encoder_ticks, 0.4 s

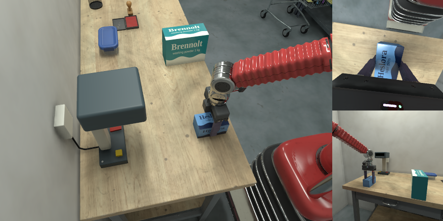R joints -65 19 103 0 58 -25, 249 479 31, 0 0 -100, -100 0 0, 71. Camera -204 751 837, 56 -12 -82, -20 -98 0
1314,2265,3218,2046,2708,1762,71

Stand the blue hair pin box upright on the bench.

1314,2245,3193,2045,2753,1762,69
